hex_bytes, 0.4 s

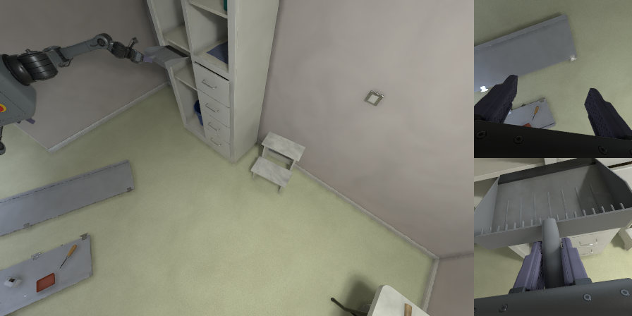R -592 775 1315, 51 62 59, 76 0 -65, 26. L -1444 1027 962, 6 99 13, 99 -5 -9, 94. Base. Camera 2073, 2 84 55, 100 -2 0

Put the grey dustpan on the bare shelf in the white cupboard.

800800800800800800FF7800800800800800800000AD1910802
